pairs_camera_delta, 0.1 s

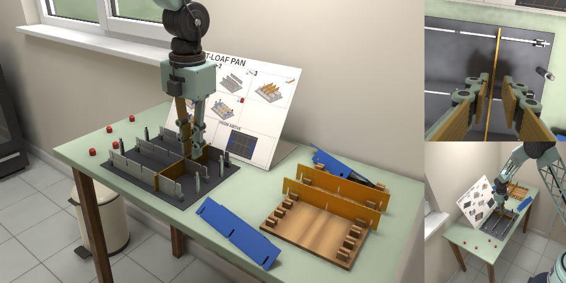R -57 18 953, 1 88 47, 77 29 -56, 24. Base. Camera 542, -1 -88 -47

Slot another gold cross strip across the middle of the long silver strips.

position x=+22 y=-16 z=-22 rotation rx=+0.0 ry=+6.3 rz=+3.7 | base forward=+0 left=+0 turn_left=+0.0
